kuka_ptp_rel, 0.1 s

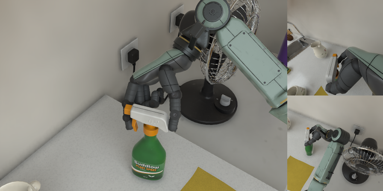R joints -42 30 90 47 -101 14, 359 518 1096, -73 13 -67, 38 89 -24, 50, tips 20 9 149, 19 105 150, 8 52 81, -13 48 72. Torso joints 746. Camera -71 594 1597, 71 -10 -69, -14 -99 0

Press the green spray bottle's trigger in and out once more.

PTP_REL {A1 -0.01, A2 0.02, A3 -0.05, A4 -0.01, A5 0.02, A6 -0.01}
GRIP(47.5)
SET_index({index_x 0.0, index_y 1.0, index_z -0.4})
